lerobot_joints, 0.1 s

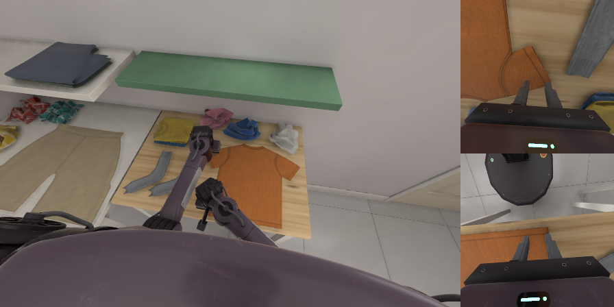R joints 3 -3 -58 92 8 -95 51, 297 107 35, 0 0 -100, 1 100 0, 32. L joints 12 -4 -6 81 19 -78 -13, 567 188 36, 26 0 -97, 0 100 0, 32. Torso joints 828. Base. Head 10 56. Camera 124 13 727, 55 10 -83, 17 -99 0
{"right_j1.pos": 2.8, "right_j2.pos": -2.8, "right_j3.pos": -58.0, "right_j4.pos": 91.6, "right_j5.pos": 8.0, "right_j6.pos": -95.5, "right_j7.pos": 50.6, "right_grip.pos": 30, "left_j1.pos": 12.4, "left_j2.pos": -3.8, "left_j3.pos": -5.7, "left_j4.pos": 80.5, "left_j5.pos": 18.7, "left_j6.pos": -77.6, "left_j7.pos": -13.0, "left_grip.pos": 29, "t1.pos": 827.8, "forward.pos": 0.0, "left.pos": 0.0, "turn_left.pos": 0.0, "pan.pos": 9.9, "tilt.pos": 56.0}

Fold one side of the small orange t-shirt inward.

{"right_j1.pos": 2.6, "right_j2.pos": -3.0, "right_j3.pos": -57.8, "right_j4.pos": 89.8, "right_j5.pos": 7.8, "right_j6.pos": -93.7, "right_j7.pos": 50.2, "right_grip.pos": 30, "left_j1.pos": 12.8, "left_j2.pos": -3.8, "left_j3.pos": -5.0, "left_j4.pos": 78.3, "left_j5.pos": 16.0, "left_j6.pos": -75.8, "left_j7.pos": -10.9, "left_grip.pos": 29, "t1.pos": 827.3, "forward.pos": 0.2, "left.pos": 0.1, "turn_left.pos": 0.0, "pan.pos": 10.0, "tilt.pos": 56.0}
